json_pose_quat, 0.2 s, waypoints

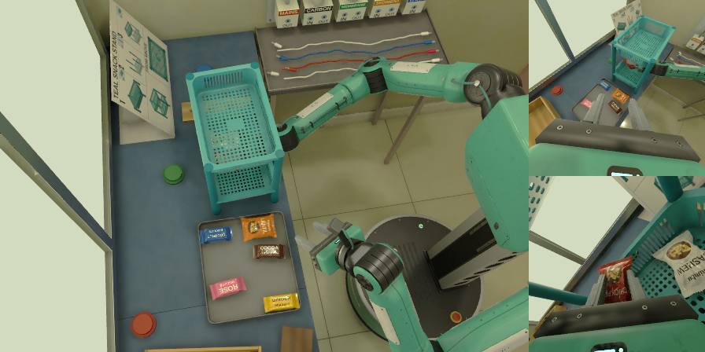R 772 -378 118, 94 -3 -34, -24 -76 -60, 38. L 634 24 443, 39 -64 -66, -89 -46 -9, 45. Base. Camera 832 318 1433, -12 -42 -90, -98 22 3
{"right": {"position": [0.772, -0.378, 0.118], "rotation": [0.187, -0.765, 0.290, -0.543], "gripper": 0.038}, "left": {"position": [0.634, 0.024, 0.443], "rotation": [0.180, 0.769, -0.489, 0.370], "gripper": 0.045}, "base": [0.000, 0.000, 0.000]}

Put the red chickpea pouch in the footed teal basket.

{"right": {"position": [0.781, -0.359, 0.093], "rotation": [0.103, -0.833, 0.209, -0.501], "gripper": 0.037}, "left": {"position": [0.633, 0.024, 0.444], "rotation": [0.178, 0.767, -0.491, 0.372]}, "base": [0.000, 0.000, 0.001]}
